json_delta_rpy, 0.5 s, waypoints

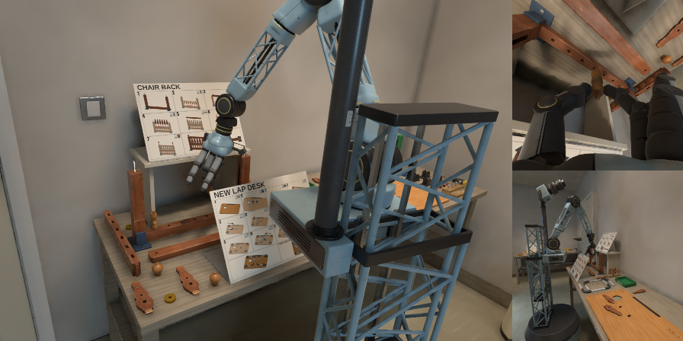R 527 308 984, 11 22 -97, -74 67 7, 19, tips 0 -23 175, 30 106 172, 0 19 177, -30 106 171. Base. Camera -628 640 1469, 85 -38 -35, -39 -92 6

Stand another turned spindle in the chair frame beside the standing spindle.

{"arm": {"position": {"x": 20.4, "y": 127.1, "z": -87.9}, "rotation": {"roll": 0.4, "pitch": -1.0, "yaw": 4.9}, "grip": 0.03, "thumb": {"thumb_x": 0.0, "thumb_y": 10.2, "thumb_z": -3.5}, "index": {"index_x": 0.0, "index_y": 2.6, "index_z": -1.8}, "middle": {"middle_x": 0.0, "middle_y": -15.8, "middle_z": -6.1}, "ring": {"ring_x": 0.0, "ring_y": -0.3, "ring_z": 0.2}}}
